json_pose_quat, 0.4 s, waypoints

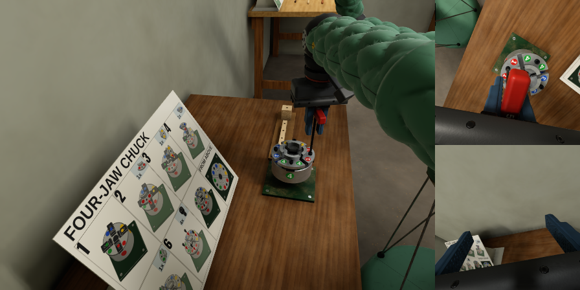R 552 -456 1308, 94 16 -29, 4 -93 -37, 110. L 529 -37 999, -1 0 -100, 100 3 -1, 15. Camera 711 543 1416, 6 -79 -61, -100 -2 -8
{"right": {"position": [0.552, -0.456, 1.308], "rotation": [0.165, -0.799, 0.091, -0.570], "gripper": 0.110}, "left": {"position": [0.529, -0.037, 0.999], "rotation": [0.001, -0.698, -0.717, 0.003], "gripper": 0.015}}

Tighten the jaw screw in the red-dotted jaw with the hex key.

{"right": {"position": [0.551, -0.456, 1.308], "rotation": [0.165, -0.799, 0.090, -0.571]}, "left": {"position": [0.531, -0.037, 1.000], "rotation": [0.000, -0.284, -0.959, 0.002], "gripper": 0.000}}
